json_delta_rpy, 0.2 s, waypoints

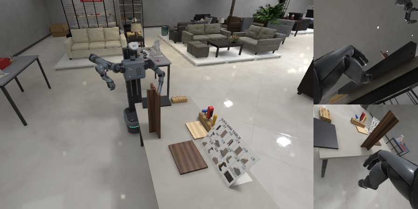R 497 -343 1018, 2 0 -100, 82 58 2, 45, tips 17 16 124, 26 78 124, 6 78 124, -15 78 121. L 358 169 730, 98 -19 0, 0 -1 -100, 41, tips 17 -18 123, 26 -75 125, 6 -76 124, -15 -76 121. Base. Camera 2069 -386 1799, -79 27 -56, 34 94 -1

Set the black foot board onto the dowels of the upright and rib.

{"right": {"position": {"x": -0.2, "y": 0.3, "z": 0.2}, "thumb": {"thumb_x": 0.2, "thumb_y": -0.4, "thumb_z": -0.1}, "index": {"index_x": 0.3, "index_y": -0.2, "index_z": -0.2}, "ring": {"ring_x": -0.1, "ring_y": -0.1, "ring_z": 0.0}}, "left": {"position": {"x": 0.0, "y": 0.0, "z": -0.1}, "rotation": {"roll": 0.1, "pitch": 0.1, "yaw": 0.0}, "thumb": {"thumb_x": -0.1, "thumb_y": 1.2, "thumb_z": 0.2}, "index": {"index_x": 0.1, "index_y": -0.2, "index_z": 0.0}, "middle": {"middle_x": 0.0, "middle_y": -0.2, "middle_z": 0.0}, "ring": {"ring_x": -0.3, "ring_y": 0.2, "ring_z": 0.0}}, "base": {"forward": -0.1, "left": 0.0, "turn_left": 0.0}}
